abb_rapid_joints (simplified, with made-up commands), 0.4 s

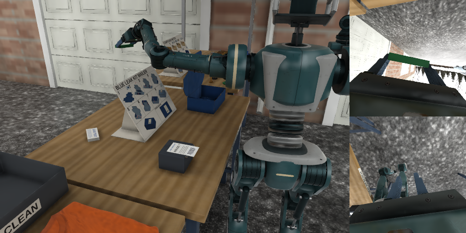R joints 128 68 -98 128 118 -102 62, 311 -258 320, 0 0 -100, 0 -100 0, 33. L joints 120 86 -98 62 49 -61 -147, 426 826 382, 44 72 -54, -84 54 5, 89. Torso joints 401. Base. Camera -1085 236 666, 89 18 -42, 20 -98 -1
T_ROB_R: MoveAbsJ [127.6,67.5,-98.1,128.1,117.7,-102.1,62.2], v10, fine, tool0;
T_ROB_R: g_MoveTo 32.8;
T_ROB_L: MoveAbsJ [119.6,85.9,-98.0,62.0,49.5,-61.3,-147.1], v10, fine, tool0;
T_ROB_L: g_MoveTo 88.8;
Set_torso [400.8];
Set_base [0.0,0.0,0.0];

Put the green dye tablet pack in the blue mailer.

T_ROB_L: MoveAbsJ [117.5,84.4,-95.4,75.9,51.8,-70.0,-143.2], v300, fine, tool0;
T_ROB_L: g_MoveTo 86.9;
